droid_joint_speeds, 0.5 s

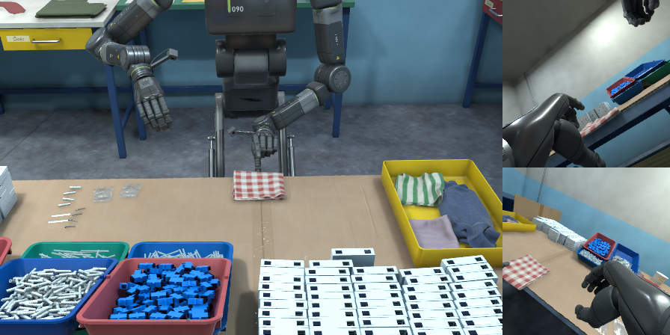R joints 1 52 -10 124 41 -43 28, 447 -240 146, 31 32 -90, 91 16 38, 32, tips 15 23 124, 21 70 125, 4 71 125, -13 71 122, -28 73 109. L joints 8 11 -60 81 -100 -59 116, 442 6 8, 88 -6 -46, -46 1 -89, 67, tips 15 9 124, 15 -102 125, 6 -44 74, -10 -40 66, -21 -39 60. Torso joints 300. Base. Camera 1724 -42 808, -85 2 -53, 3 100 -1

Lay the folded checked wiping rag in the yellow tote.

[0.00, 0.00, 0.00, 0.00, 0.00, 0.00, 0.00, 0.66, 0.000, 0.000, 0.000, 0.000, 0.000, 0.000, 0.000, 0.000, 0.000, 0.000, 0.000, 0.000, 0.000, 0.000, 0.000, 0.07, -0.03, 0.02, -0.07, 0.03, 0.04, 0.04, 0.49, 0.000, -0.018, -0.001, 0.001, 0.013, -0.001, 0.000, 0.000, 0.002, -0.002, 0.000, 0.000, 0.000, 0.000, -0.002, 0.000, 0.000, 0.000, 0.000]
